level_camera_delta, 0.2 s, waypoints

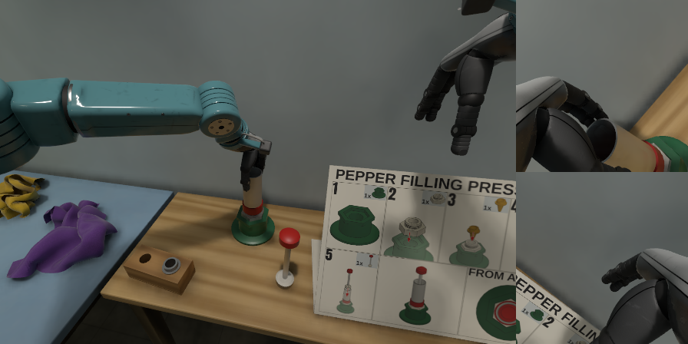R 258 127 304, 0 100 0, 23 0 97, 96, tips 15 -12 123, 21 106 124, 4 106 125. L -13 317 452, 0 100 0, -37 0 -93, 57, tips 16 -10 124, 21 -82 125, 4 -83 125. Base. Camera 499, 0 56 83, 100 0 0

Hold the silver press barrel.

R500500499500500500500 L501499501500447500501t500500500i500500500m500500500 B500500500
